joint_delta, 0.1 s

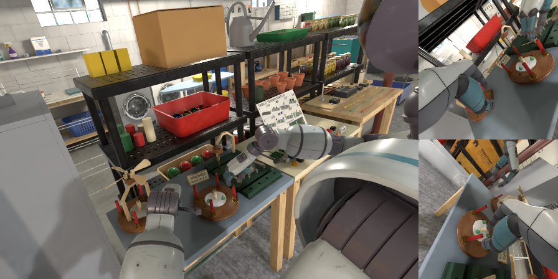R joints 68 38 -56 110 60 -58 -32, 683 -10 902, 36 2 -93, 11 99 6, 15, tips 21 34 154, 23 83 155, 9 54 93. L joints 30 49 -11 123 39 -57 6, 662 291 928, 33 2 -94, -85 45 -28, 16, tips 21 -33 153, 23 -84 155, 9 -54 93. Torso joints 485. Base. Camera 1 453 1546, 79 -42 -46, -52 -85 -11

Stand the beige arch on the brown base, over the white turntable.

R500500500500500500500554t500463501i504537501m497533553 L500500500500500500500501t500500500i500500500m500500500 B500500500
